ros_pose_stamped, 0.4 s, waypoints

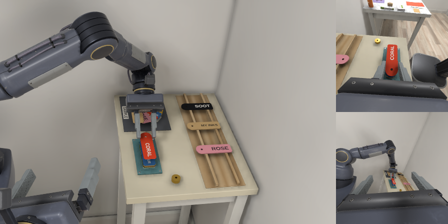R 371 -81 343, 5 100 -7, 92 -1 38, 110. L 483 371 56, 17 -76 -63, -98 -22 -1, 35. Base. Camera 525 -519 825, 1 80 -61, 99 6 10
right_pose: {position: {x: 0.3709, y: -0.0815, z: 0.3429}, orientation: {x: -0.419, y: -0.600, z: -0.576, w: 0.365}}
right_gripper: {position: 0.1100}
left_pose: {position: {x: 0.4828, y: 0.3706, z: 0.0559}, orientation: {x: 0.702, y: -0.566, z: 0.339, w: 0.268}}
left_gripper: {position: 0.0349}
base: {forward: 0.0000, left: 0.0000, turn_left: 0.000}

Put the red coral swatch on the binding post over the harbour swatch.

right_pose: {position: {x: 0.3710, y: -0.0814, z: 0.3429}, orientation: {x: -0.418, y: -0.600, z: -0.576, w: 0.365}}
left_pose: {position: {x: 0.4835, y: 0.3712, z: 0.0487}, orientation: {x: 0.702, y: -0.566, z: 0.339, w: 0.268}}
left_gripper: {position: 0.0261}
